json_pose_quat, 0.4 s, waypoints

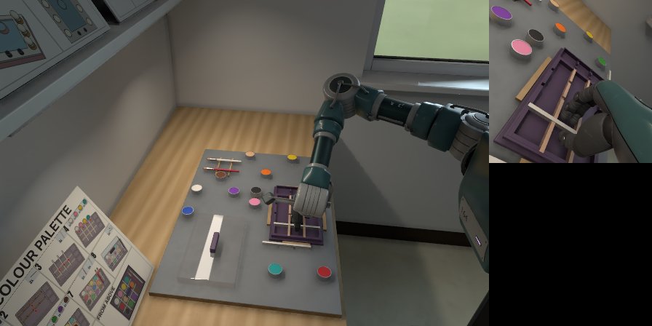R 436 -194 39, 1 -5 -100, 0 -100 5, 15, tips 15 32 125, 24 61 125, 6 62 126, -10 41 65, -22 40 58. Base. Camera 491 600 798, 10 -81 -57, -99 -13 1
{"arm": {"position": [0.436, -0.194, 0.039], "rotation": [0.026, 1.000, 0.002, 0.004], "gripper": 0.015, "thumb": [0.015, 0.032, 0.125], "index": [0.024, 0.061, 0.125], "middle": [0.006, 0.062, 0.126], "ring": [-0.010, 0.041, 0.065], "little": [-0.022, 0.040, 0.058]}, "base": [0.000, 0.000, 0.000]}

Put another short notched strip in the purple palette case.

{"arm": {"position": [0.435, -0.194, 0.073], "ring": [-0.010, 0.041, 0.066], "little": [-0.021, 0.039, 0.059]}}
